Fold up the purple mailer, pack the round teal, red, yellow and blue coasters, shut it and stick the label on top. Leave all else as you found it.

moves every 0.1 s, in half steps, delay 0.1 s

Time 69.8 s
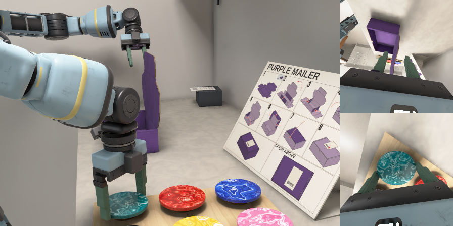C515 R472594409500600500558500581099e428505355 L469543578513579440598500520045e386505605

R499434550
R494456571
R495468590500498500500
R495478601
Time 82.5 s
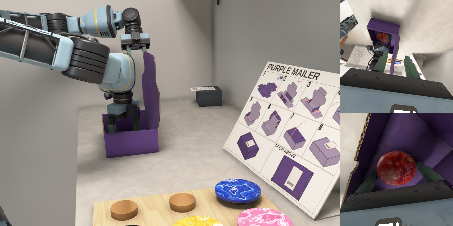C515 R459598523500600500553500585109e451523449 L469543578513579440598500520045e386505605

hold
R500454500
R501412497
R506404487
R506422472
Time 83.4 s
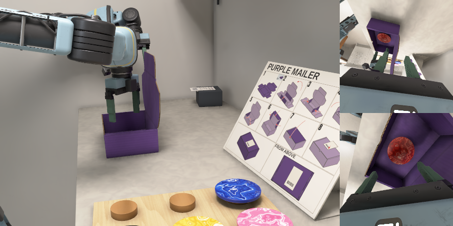C515 R462575510500600500554500584109e459511431 L469543578513579439598500520045e386505605

R524494398500502500500
R524494398
R524494398
R526496397
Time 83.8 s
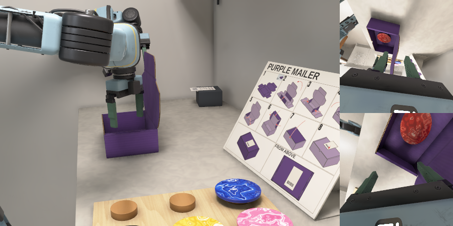C515 R467573488501600500555500584109e459509408 L469543578513579439598500520045e386505605

R531500399
R533504400498502501500
R536506402
R539508403
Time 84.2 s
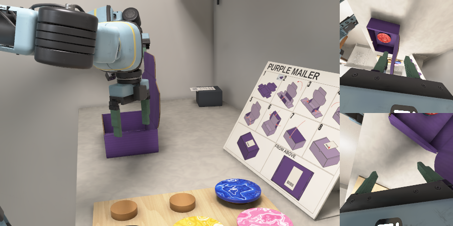C515 R474574465501600500555500583109e454508389 L469543578513579440598500520045e386505605

R541508404e471486432
R541508404500502500500
R541508404
R541510404
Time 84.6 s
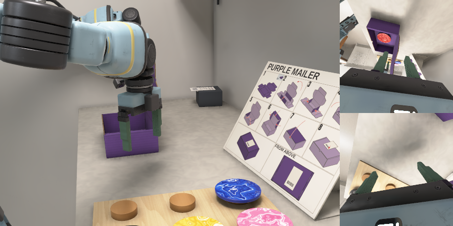C515 R483575444500600500556500583109e447505375 L469543578513579440598500520045e386505605

R540510402
R540510402500502500500
R541508404
R541508404
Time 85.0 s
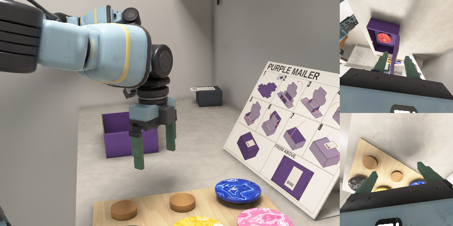C515 R492577423500600500557500582109e440505366 L469543578513579440598500520045e386505605

R539510405
R540510402497502499500
R540508402e491492488
R541508404
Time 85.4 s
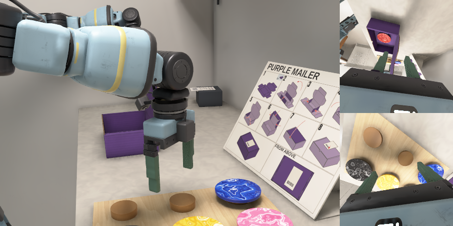C515 R500579401500600500557500582109e437504362 L469543578513579440598500520045e386505605

R543508403
R537508410500502500500
R521506444
R508502482
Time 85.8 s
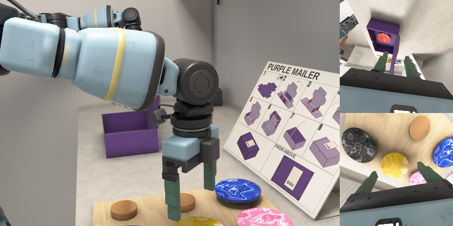C515 R508581381500600500558500581109e437505362 L469543578513579440598500520045e386505605

hold
hold
hold
hold
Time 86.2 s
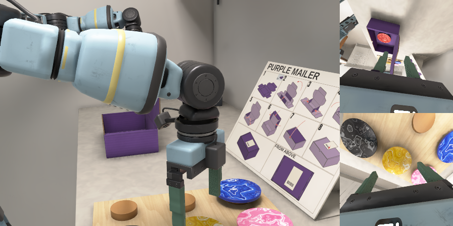C515 R509581381500600500558500582109e437505362 L469543578513579440598500520045e386505605

R500530504
R499560507
R500566504
R500550500
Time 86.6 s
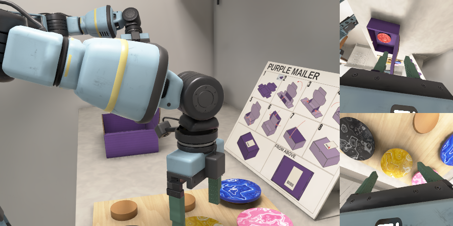C515 R509590382500600500558501581109e439509365 L469543578513579440598500520045e386505605

R499526498
R500508500
hold
R498500501499500498483
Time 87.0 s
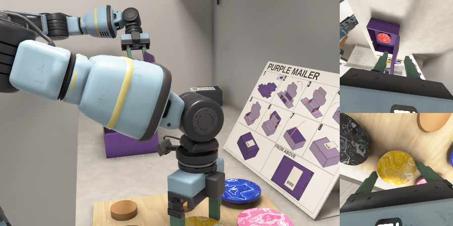C515 R509595382500600500558500581109e439510366 L469543578513579440598500520045e386505605

hold
hold
hold
hold
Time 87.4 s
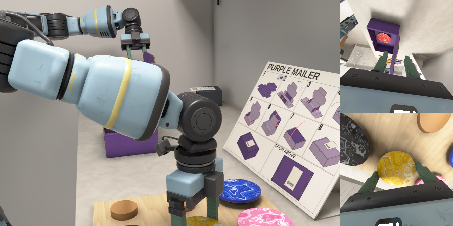C515 R509595382501600499558500581099e439510365 L469543578513579440598500520045e386505605

R500500500500500500493
R500500500500500500504
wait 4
R496466512
R491436525
R482436546
R471458568501498502500
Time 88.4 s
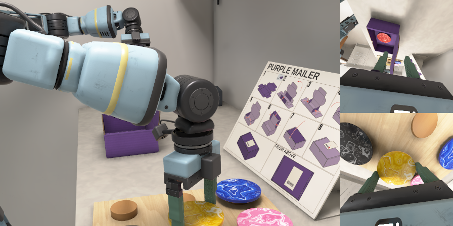C515 R506585387501600499558500581099e437506362 L469543578513579440598500520045e386505605

R464476583
R462484593e507490506
R460488598
R460488598
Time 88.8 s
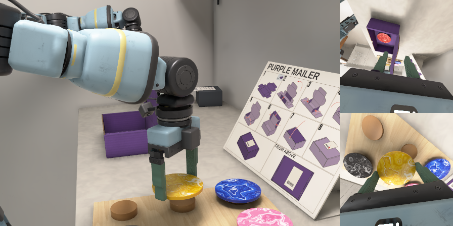C515 R498580407501600499557500582099e438504363 L470543578513579440598500520045e386504605

R459490596501498502500
R461490595
R459488596
R459488596
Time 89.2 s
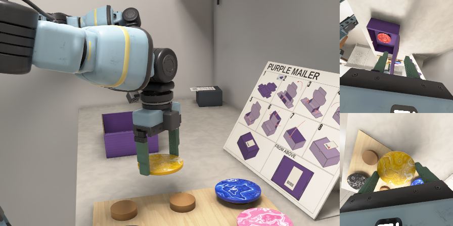C515 R489578428500600499557500582099e442505369 L469543578513579440598500520045e386505605

R459488596e532500543
R460490598502498499500e533500549
R461490595e533504556
R461486595
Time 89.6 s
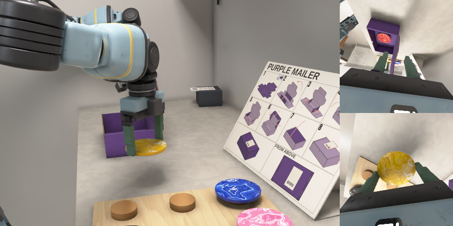C515 R482576447501600500556500583099e448506377 L469543578513579440598500520045e386505605

R459490596501498502500
R460488598
R462492599
R467496600
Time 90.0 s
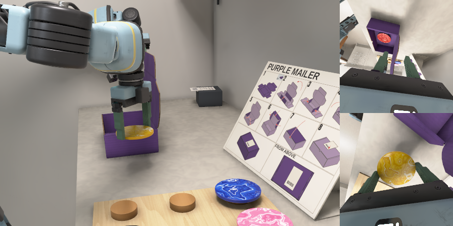C515 R472573471500600500555500583099e456508396 L469543578513579440598500520045e386505605

R471500600500498500500
R473504599
R474506601
R476506602e501504599
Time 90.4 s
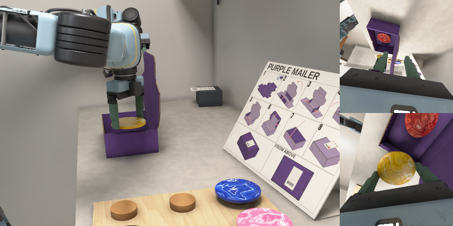C515 R467574490500600499555500584099e459510411 L469543578513579440598500520045e386505605

R478506601502498499500e494502599
R478506601
R476510602
R478506595
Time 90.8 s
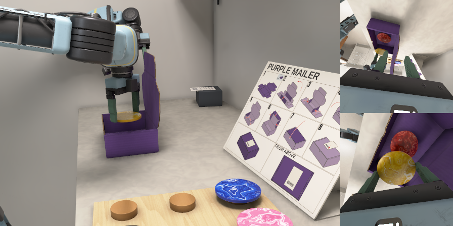C515 R461576515500600500554500584099e457512439 L469543578513579440598500520045e386505605

R485502560
hold
hold
hold
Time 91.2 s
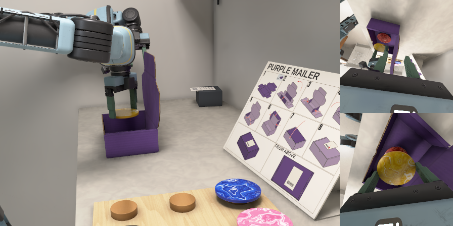C515 R459576523501600500554500584099e455512446 L469543578513579440598500520045e386505605

hold
hold
R500502500
R500502500
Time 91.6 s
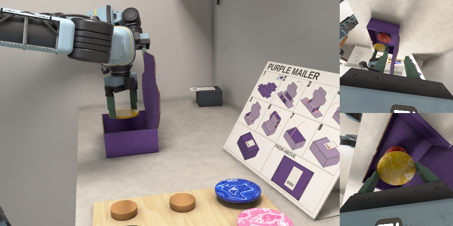C515 R459576523501600500554500584099e455512446 L469543578513579440598500520045e386505605

hold
hold
R501536502
R501570502
R500580500498498501500
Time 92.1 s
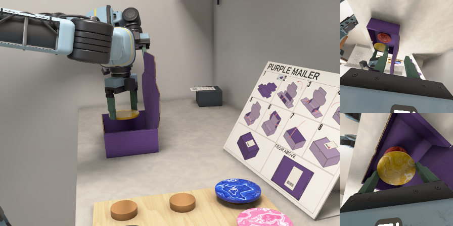C515 R460579523501600500554500584099e454513447 L469543578513579440598500520045e386504605

R500566500
R500550500
R500534500502500499510
R500518500
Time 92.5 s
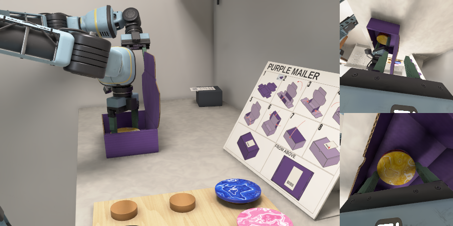C515 R460594523500600499553501585099e451521449 L469543578513579440598500520045e386505605

R500504500500500500500
R500500500
hold
hold
R500454500
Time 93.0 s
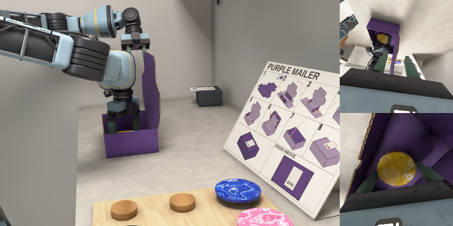C515 R459596523500600500553500585109e451522449 L469543578513579440598500520045e386505605

R500410496
R505404481499498498500
R509428462499496498500
R516452438499492498500
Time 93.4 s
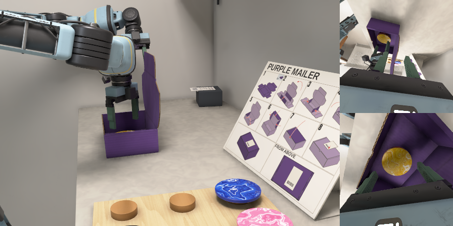C515 R460580520501600500552500585109e456513442 L469543578513579440598500520045e386505605

R520472416499490496500
R523486400498488494500
R523490396498486494500
R524494393498488494500
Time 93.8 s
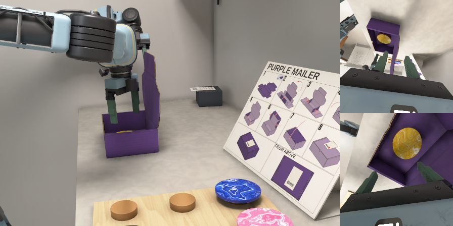C515 R464574501505600499545498589109e460509422 L469543578513579439598500520045e386505605

R525494395497488493500
R530494397495486493500
R538496401496486495500
R551498406498488494500
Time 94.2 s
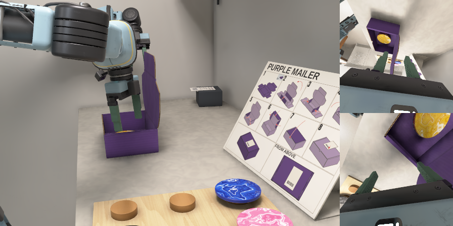C515 R470573479510599498536498593109e458506401 L469543578513579439598500520045e386505605

R562500413498488494500
R571504420498488494500
R578508426498488494500
R581512429497488493500
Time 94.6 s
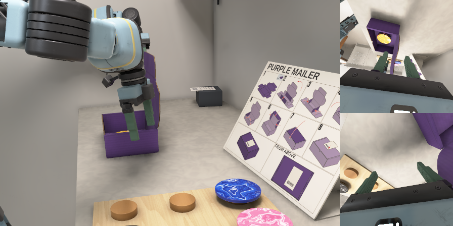C515 R484573460515599498527498596109e453504387 L469543578513579440598500520045e386505605

R584512430497488493500
R585514432497488493500e491494478
R583514432498488494500
R585512432498488494500
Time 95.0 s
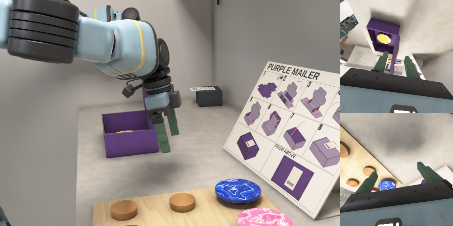C515 R500576446519598498518499598109e451504383 L469543578513579440598500520045e386505605

R585512432499488492500
R585514432499488492500
R583514432497488493500
R584512434497486493500
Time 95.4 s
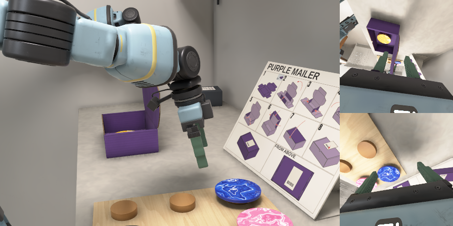C515 R519579431523597499509499600109e451505381 L469543578513579440598500520045e386505605

R579512438499488492500
R547508462
R515502490499498498500
hold
